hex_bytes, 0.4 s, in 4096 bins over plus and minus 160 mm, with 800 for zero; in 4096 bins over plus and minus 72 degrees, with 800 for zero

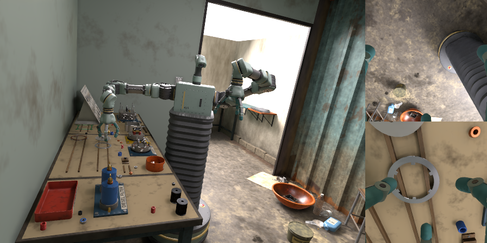R -407 478 1308, 2 100 0, 94 -2 -33, 90, tips 0 -53 147, 46 27 147, -46 27 147. L 282 207 1136, 0 100 0, -99 0 10, 142, tips 0 82 147, 71 -41 147, -71 -41 147. Base. Camera 550, 3 24 97, 99 -13 0

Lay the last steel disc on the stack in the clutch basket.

7CE7858487FD7FB8135D7800800800800800800800800800802804800800800800000800800800800800800800800800800800800
